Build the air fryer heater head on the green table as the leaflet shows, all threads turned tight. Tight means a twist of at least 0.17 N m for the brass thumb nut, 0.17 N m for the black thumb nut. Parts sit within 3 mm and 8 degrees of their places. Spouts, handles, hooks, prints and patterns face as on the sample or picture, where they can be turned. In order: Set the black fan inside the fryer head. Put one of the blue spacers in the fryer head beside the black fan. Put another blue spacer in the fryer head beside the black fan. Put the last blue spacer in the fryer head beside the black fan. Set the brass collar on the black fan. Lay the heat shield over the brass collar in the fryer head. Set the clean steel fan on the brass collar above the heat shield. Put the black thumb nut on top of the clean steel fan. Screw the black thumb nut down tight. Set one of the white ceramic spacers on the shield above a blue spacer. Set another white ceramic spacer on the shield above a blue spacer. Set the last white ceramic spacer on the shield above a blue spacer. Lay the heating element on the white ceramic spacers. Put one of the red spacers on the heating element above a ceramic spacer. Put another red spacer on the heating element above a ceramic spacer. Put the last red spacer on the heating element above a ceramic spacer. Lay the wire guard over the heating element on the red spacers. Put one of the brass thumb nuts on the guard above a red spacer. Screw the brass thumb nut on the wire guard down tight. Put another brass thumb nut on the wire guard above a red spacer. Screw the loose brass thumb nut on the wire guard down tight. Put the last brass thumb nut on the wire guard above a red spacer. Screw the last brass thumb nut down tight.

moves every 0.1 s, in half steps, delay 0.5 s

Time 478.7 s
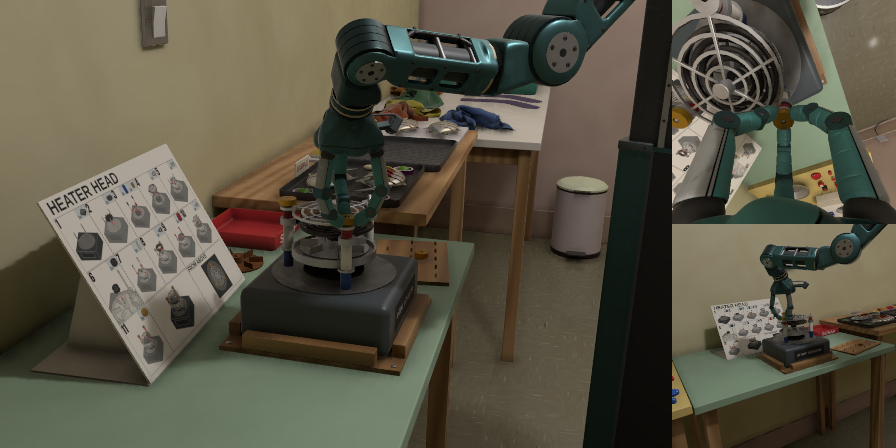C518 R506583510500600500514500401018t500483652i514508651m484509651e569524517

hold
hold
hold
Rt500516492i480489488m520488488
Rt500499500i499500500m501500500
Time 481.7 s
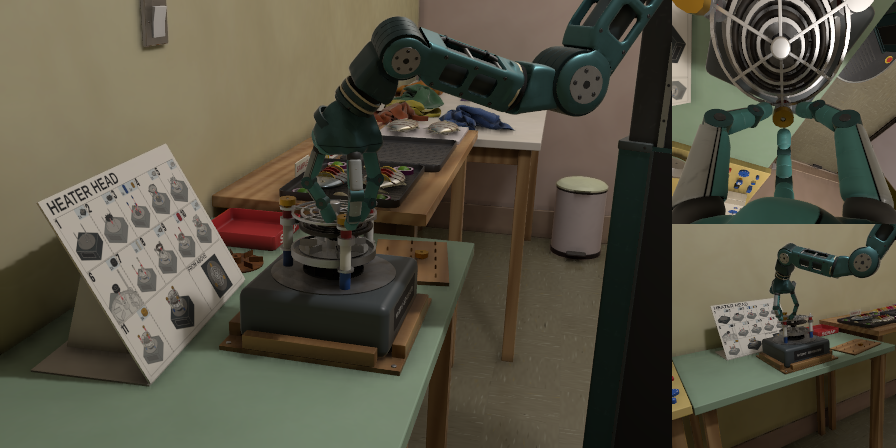C518 R505583510501600500598499478033t500475652i521512652m478512652e583537525

hold
R502500500500504500500t500504500i496498500m503498500
hold
R500500500500506500500t500504500m503498500
R500500500500506500500t500504500i496498500m504498500
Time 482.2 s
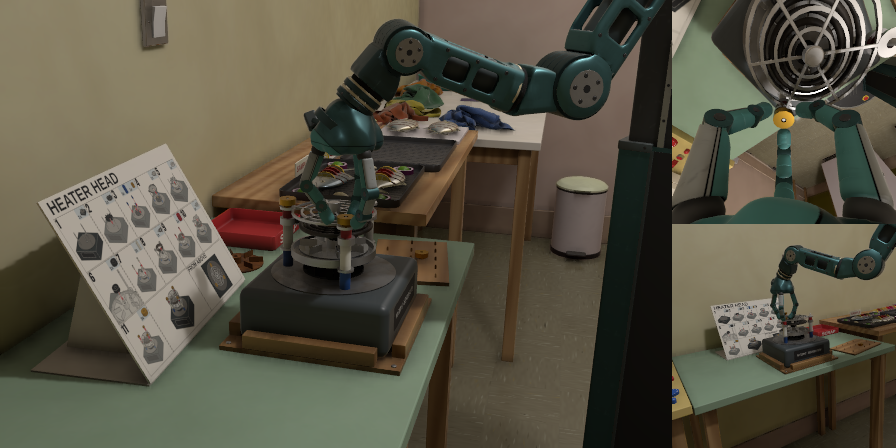C518 R505583510500600500600500508033t500475652i521512652m478512652e585539528

R500500500500508500500t500504500i496498500
R502500500500516500500t500499500i496498500m504498500
R502500500500554498500t500505498i493496497m506496497
R502500500500594498500t500518491i479488487m521488487
R500500500502616500500t500530482i468481474m532481474
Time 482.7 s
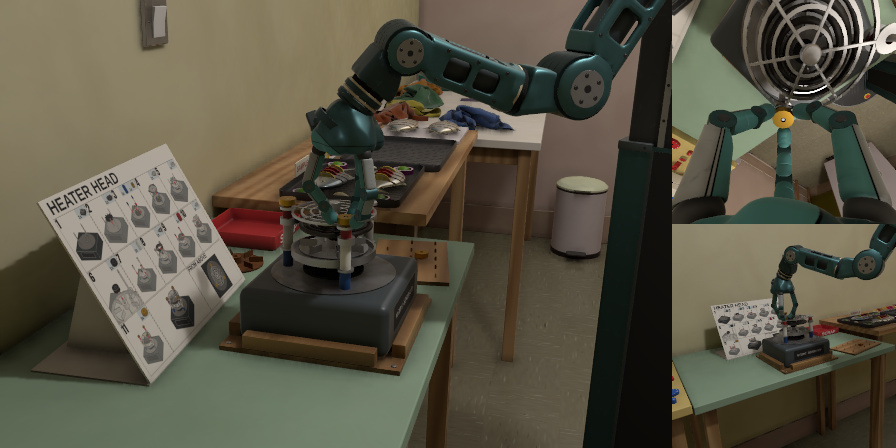C518 R505583510500600500600500504025t500479652i518510652m481511652e585539528

R500500500502620500500t500533479i466480470m535480470
R500498500502620500500i466480471m534480472
R500498502500620500500t500531480
R500498502500620500500t500531481
R500496502502616500500i466480471
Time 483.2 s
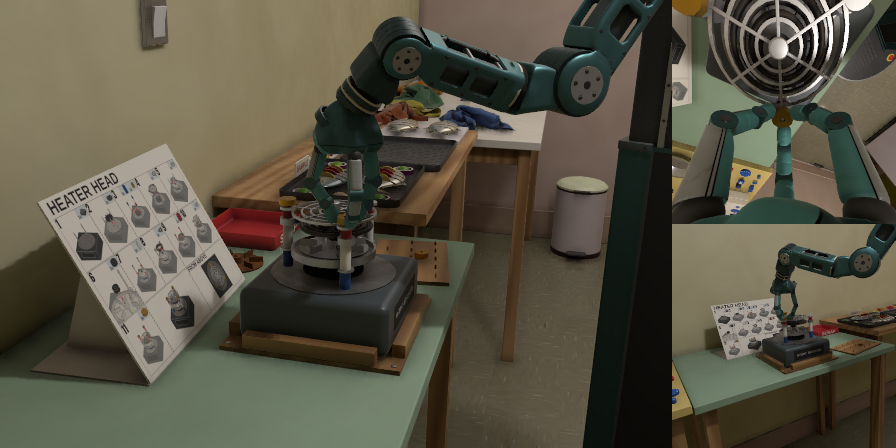C518 R506583510501600499590499457019t500480652i514508652m484509651e583537525

R502496502502594500500
R504496501500570500500
R504496499500554500500
R502496500500544500500
R502496500500528500500
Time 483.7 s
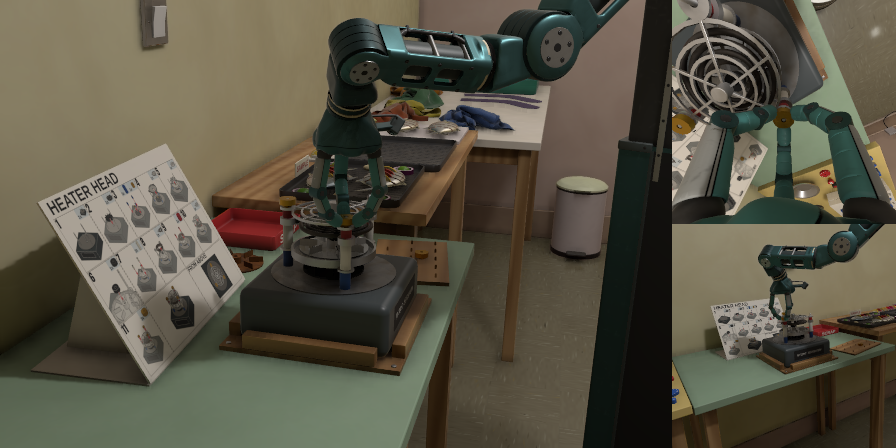C518 R505583510500600499505499400018t500482651i515509651m485508651e569524517

hold
Rt500528482i468481472m536478471
hold
Rt500522488i474485481m529482480
Rt500508497i490494495m511493495
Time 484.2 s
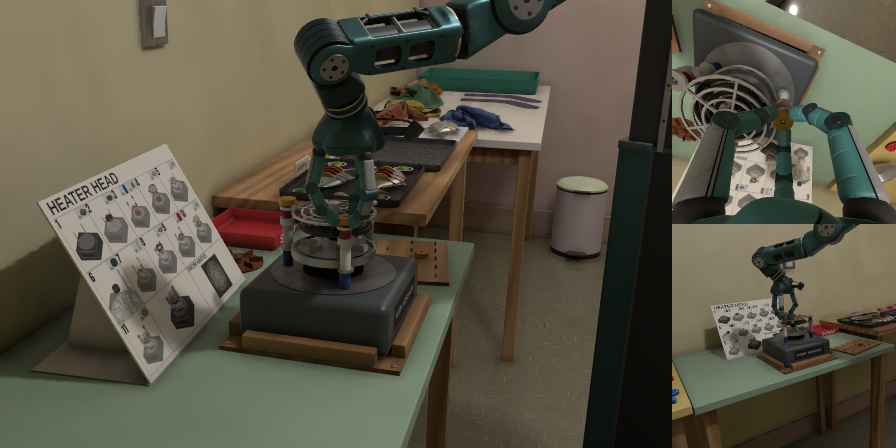C518 R506583510500600500456500410018t500483651i514508651m483510651e558509515

Rt500499500i501500500m500500501
R498498502t500499500m499500500
Rt500498499i501501499m499501499
Rt500498499i501500499m499501499
Rt500497500i501501499m498501499
Rt500498500
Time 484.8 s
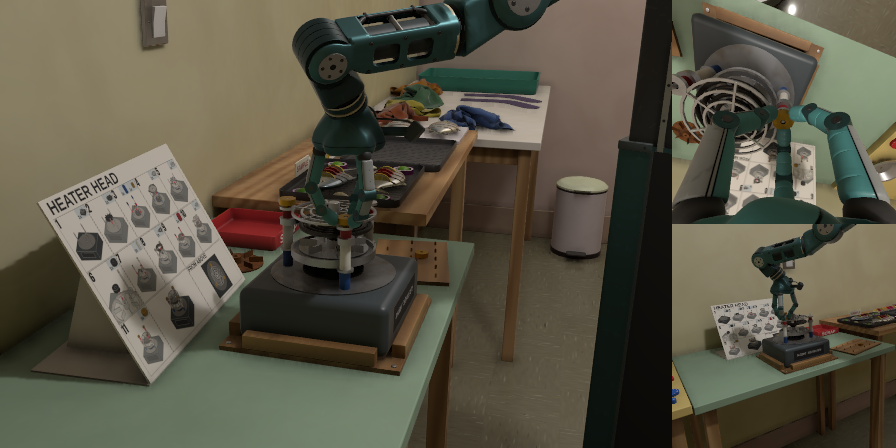C518 R506583510500600500452500412019t500482651i514508652m482510652e557508515

R500500500500498500500
R500500500500484500500i500500499
R500500500500464500500
R502502500500434500500
R502502498500410500500
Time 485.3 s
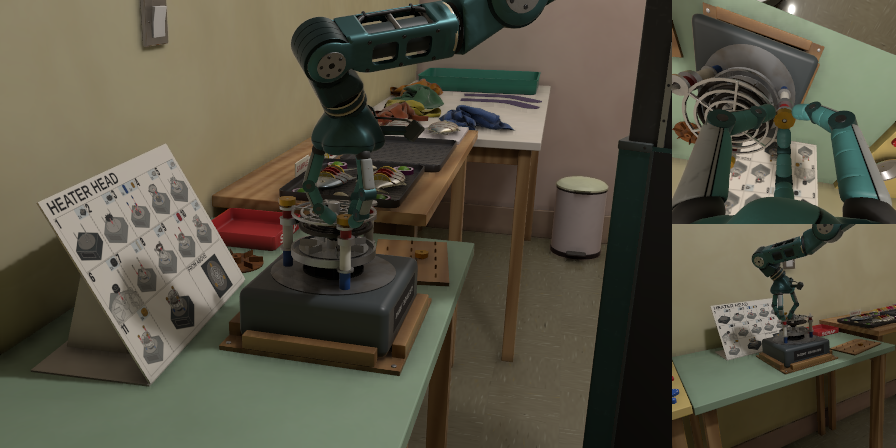C518 R505583510500600500451500413026t500479651i518510652m480512652e557507515

R502500500500398500500
R502498500500394500500t500498501i503501501m500500501
R502500502500394500500
R502500502500402500500t500498501
R500500502500438502500i502501501
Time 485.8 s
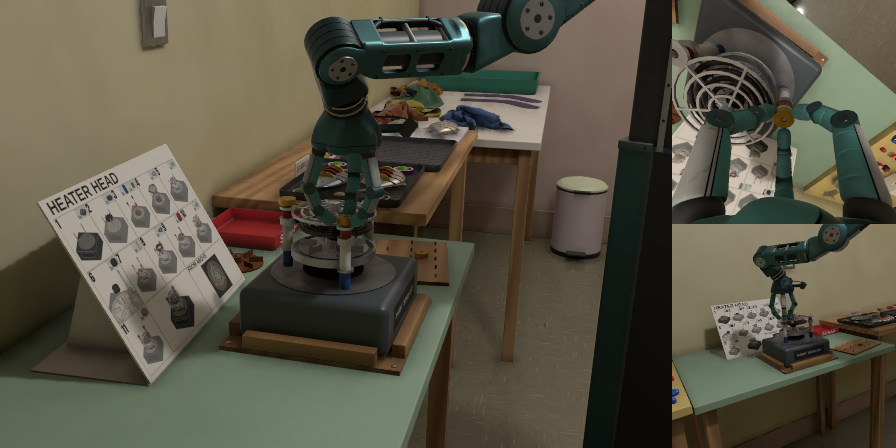C518 R505583510500600500484500401027t500478651i518510651m479512652e562515516

R500500502500476502500
R500500500t500499501m499500500
hold
Rt500499500
hold
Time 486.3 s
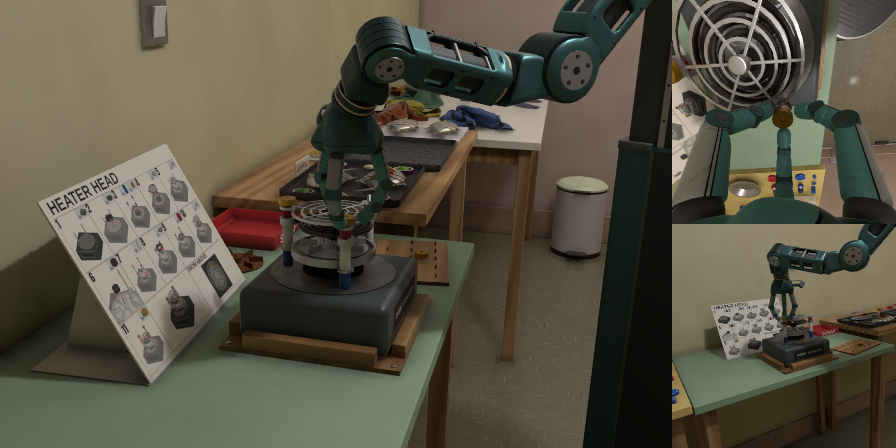C518 R505583510501600500568500426030t500477652i520512651m479512652e577532520

Rt500506500i497498501m504497500
Rt500505500
Rt500505500i496498500
Rt500505500i495497500m505497500
Rt500501500i495497500m501500500
Ri495497500
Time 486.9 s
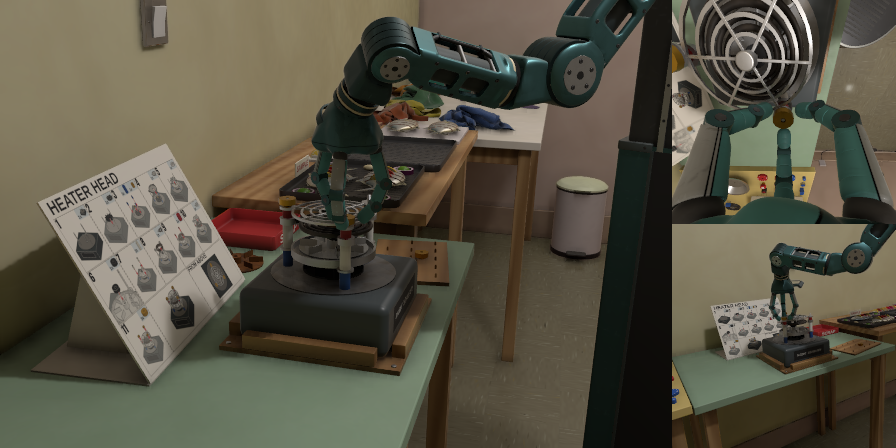C518 R505583510500600500571500429032t500475653i521512652m478512653e579534521

Rt500508497i492496496m509495496
Rt500520490i479488486m524486486
Rt500526486i472484479m531482479
hold
R500500500500508500500t500527484i471483477m531481476
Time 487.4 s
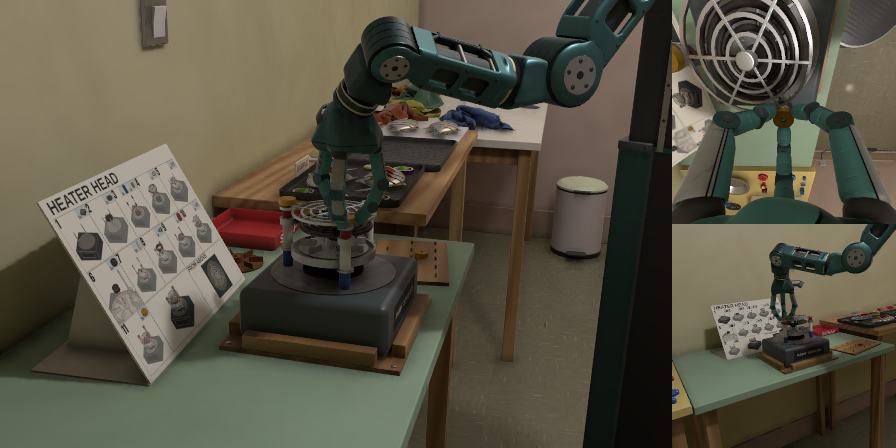C518 R505583510500600500571500429023t500480653i516509653m482511653e579534521

R500500500500520500500t500530482i468481474m534480473
R500500500500532498500t500533479i465480470m537478469
R500500500500538498500m537478469
R500500500500542500500m537478469
R502498500500542500500t500531480i464479469m536478469
R504498499500534500500
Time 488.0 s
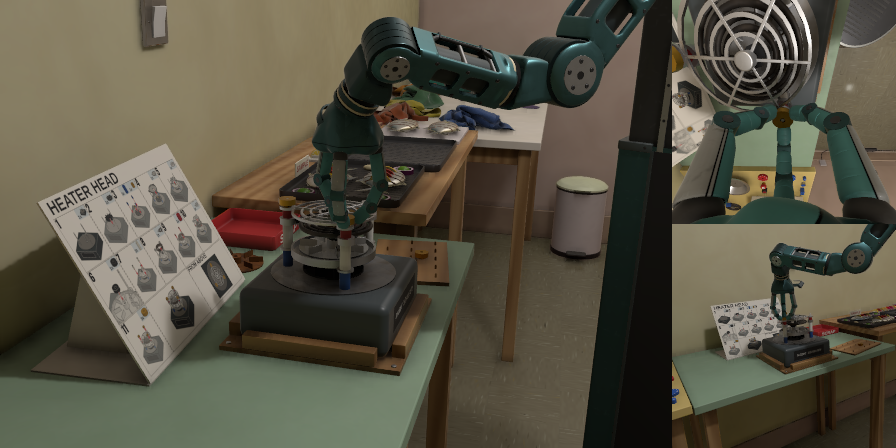C518 R505583510500600500569500428018t500482653i514508652m484509652e579533521

hold
R500498498500508500500
hold
hold
R497498496500528500500
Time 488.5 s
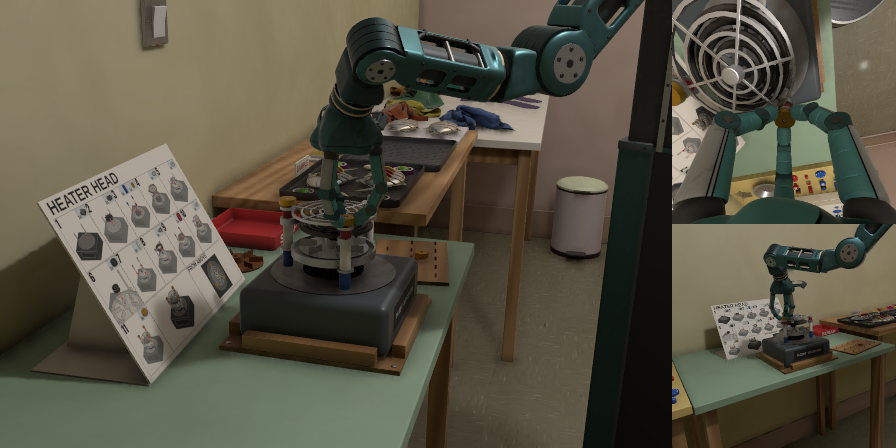C518 R505583510500600500543500410018t500483652i515509652m484509652e574529519

R499498496500556500500
R497498496502562500500i466481471m538477468
R498498498502552500500
R496498499500532500500
hold
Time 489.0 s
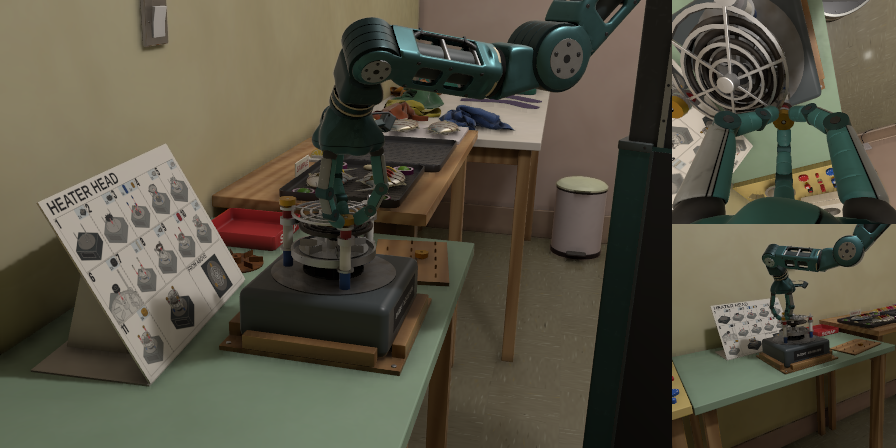C518 R506583510500600500536500407017t500484651i513508651m483510652e573528518

hold
R496498499500532500500t499528482i467482471m539476467
R496498499500558500500i467482471m539476467
R496498499500564500500t499528482i467482471m539476467
R496498501500554500500t499529482i467483472m539476467
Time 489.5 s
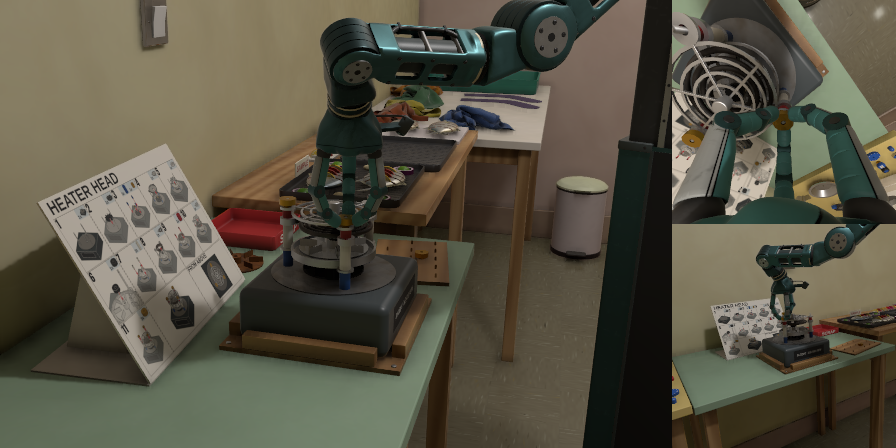C518 R506583510500600500497500400017t500484651i512507651m482510653e566521516

R494498503500534500500t499529482i467483472m539476467
Rt499529482i467483472m539476467
Rt499528482i467483472m539476467
Rt499528482i466483472m539476467
R494498503t499522487i473487480m532480477
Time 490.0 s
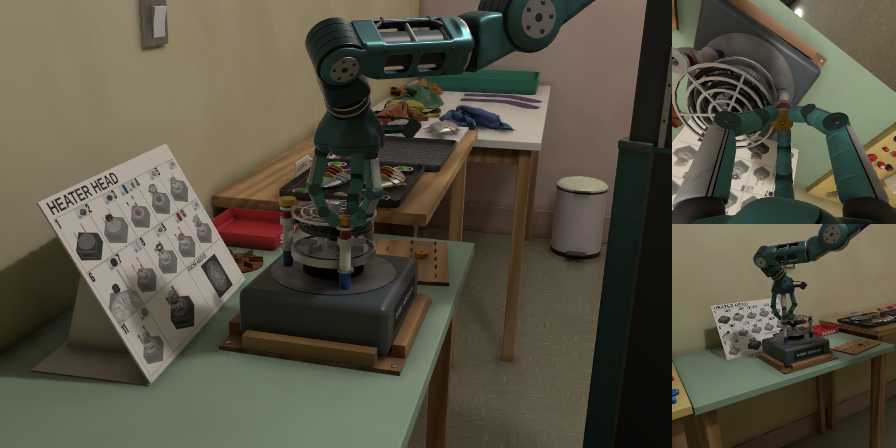C518 R506583510500600500468500405017t500484651i512507651m482510653e561514515

Rt500508497i490495495m512492495
R494496503t500499500i501500500m500500501
R494494503t500499500m499500500
R494494501500502500500t500498499i501500499m499501499
R496494501500492500500t500498500i500500499m499501499
R496494499500478502500t500494500i504503499m496502499
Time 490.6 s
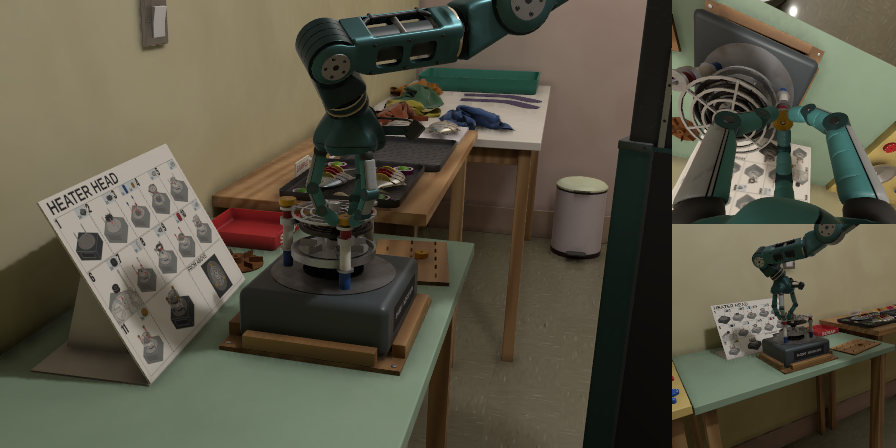C518 R506583510501600500457500410017t500484651i512507651m482511653e558509515

R498492500498468500500t500493501i506504499
R500488500498464500500i507504500m498501500
R503484504500464500500i504503501
R505480507500464500500t500498500
R512474527500464500500
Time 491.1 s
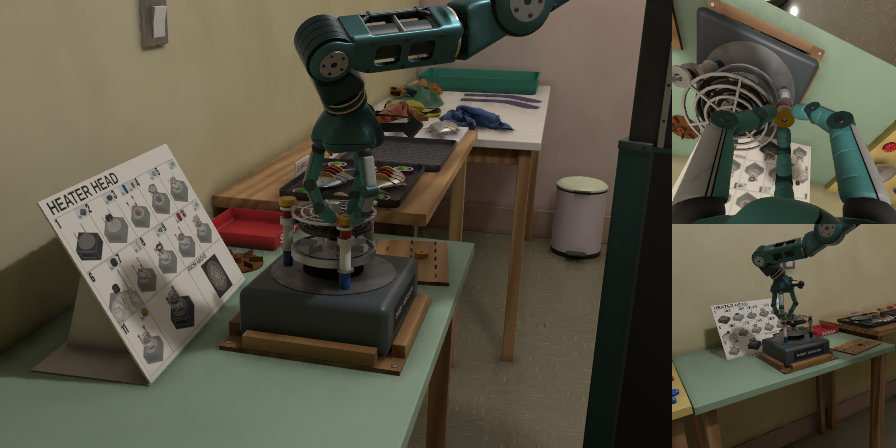C518 R505582510501600500459501409025t500481651i517510652m479512653e558510515

R521474547500466500500
R531478574500470500500
R540482591500472500500
R543492601500474500500
R543504601500476500500
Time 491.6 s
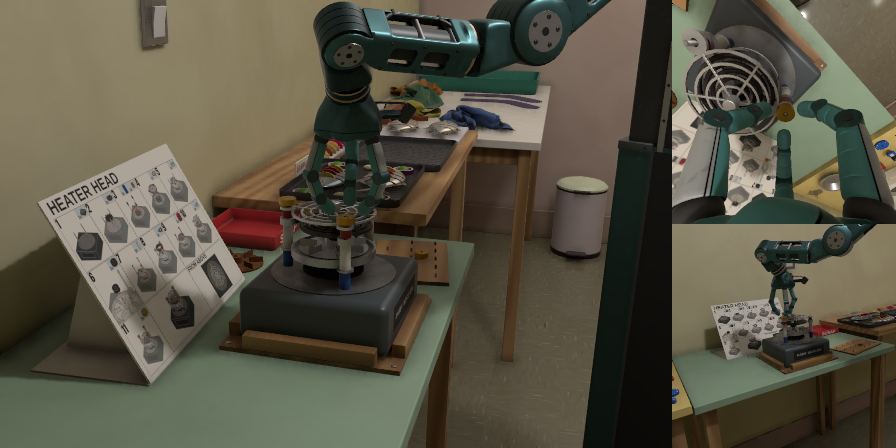C518 R506578511501600500491500400036t500474652i523514652m477513653e565519517

R541520597502478500500
R540534593502480500500
R537546590500482500500
R537554586500484500500
R537556586502486500500
